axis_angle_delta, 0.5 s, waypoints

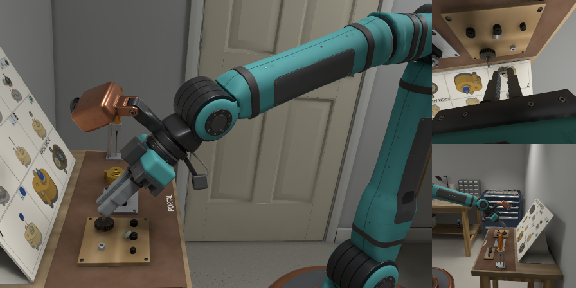R 695 144 74, 68 8 -73, -11 99 0, 15. Camera 691 760 433, -24 -90 -36, -97 22 11

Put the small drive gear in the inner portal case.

position: -2.3 -11.2 -0.6; rotation: -0.10 -0.25 0.96 0.4; gripper: 0.0
